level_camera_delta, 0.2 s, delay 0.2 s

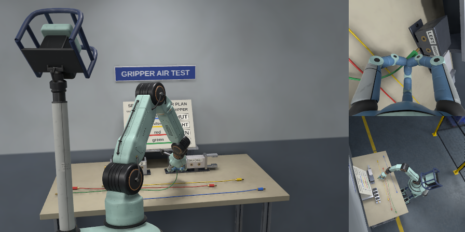R 6 734 1801, -10 76 64, 79 -33 51, 1, tips 0 -8 133, 6 4 130, -8 7 134. Base. Camera 804, 0 24 97, 100 0 0

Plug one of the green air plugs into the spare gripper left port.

R498522515500500500499t500506496i497498498m506493494 B500500500
